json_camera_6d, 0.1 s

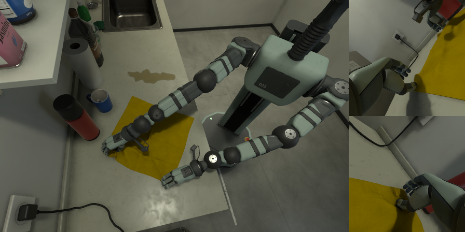R -266 154 739, -36 57 74, -85 12 -51, 31, tips 13 18 104, 17 62 106, 3 62 106, -11 60 102. L -27 262 693, -60 60 54, 69 3 73, 28, tips 13 -21 104, 18 -62 105, 3 -61 106, -11 -60 103. Camera 755, 7 -49 -87
{"right": {"position": [-0.266, 0.154, 0.739], "rotation": [0.379, 0.814, -0.440, -0.852, 0.121, -0.510], "gripper": 0.031, "thumb": [0.013, 0.018, 0.104], "index": [0.017, 0.062, 0.106], "middle": [0.003, 0.062, 0.106], "ring": [-0.011, 0.060, 0.102]}, "left": {"position": [-0.027, 0.262, 0.693], "rotation": [-0.416, -0.802, 0.428, 0.687, 0.031, 0.726], "gripper": 0.028, "thumb": [0.013, -0.021, 0.104], "index": [0.018, -0.062, 0.105], "middle": [0.003, -0.061, 0.106], "ring": [-0.011, -0.060, 0.103]}}

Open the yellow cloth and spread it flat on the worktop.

{"right": {"position": [-0.266, 0.156, 0.742], "rotation": [0.379, 0.814, -0.440, -0.853, 0.123, -0.507], "gripper": 0.042, "thumb": [0.013, 0.007, 0.104], "index": [0.017, 0.063, 0.106], "middle": [0.003, 0.063, 0.106], "ring": [-0.010, 0.063, 0.102]}, "left": {"position": [-0.028, 0.263, 0.695], "rotation": [-0.415, -0.802, 0.429, 0.689, 0.030, 0.724], "gripper": 0.038, "thumb": [0.013, -0.012, 0.104], "index": [0.018, -0.063, 0.106], "middle": [0.003, -0.062, 0.105], "ring": [-0.011, -0.064, 0.102]}}
